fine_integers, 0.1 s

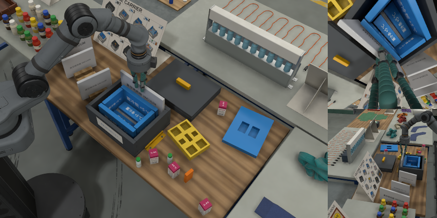R 617 110 190, 0 0 -100, -87 -50 0, 24. Base. Camera 376 -831 1345, 21 55 -81, 94 -33 2
61729,11023,18991,27197,-15700,6,2427,0,0,0

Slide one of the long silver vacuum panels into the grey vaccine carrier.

61693,10972,16330,27218,-15711,13,1876,14,-17,0
